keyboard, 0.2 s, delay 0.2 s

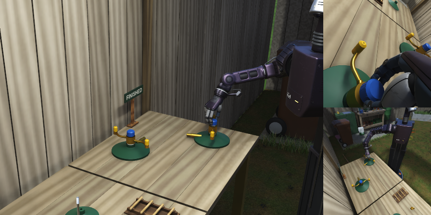R 265 748 1671, 1 100 0, -72 1 -69, 28, tips 11 21 104, 20 61 105, 6 61 105, -8 33 53, -18 33 48. Base. Camera 849, 1 38 92, 100 -3 0

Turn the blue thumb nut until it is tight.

> a1 s1 e24 x16 index 0 -1 -1 ring 0 0 -1 little -1 -1 0
